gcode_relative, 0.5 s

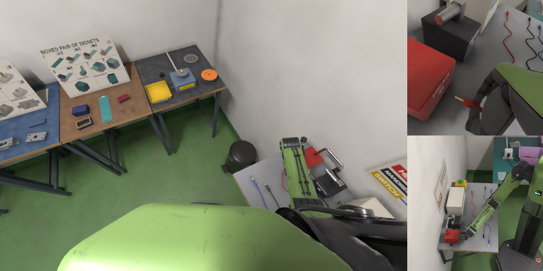R 375 -429 31, 26 -10 -96, -88 -44 -19, 1, tips 18 34 106, 18 56 108, 6 45 63, -10 43 55. Base. Camera 116 3 823, 48 2 -87, 4 -100 0

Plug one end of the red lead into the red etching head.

G91 G1 X8.1 Y-16.0 Z2.0 A-1.3 B-2.5 C1.3 S0.0
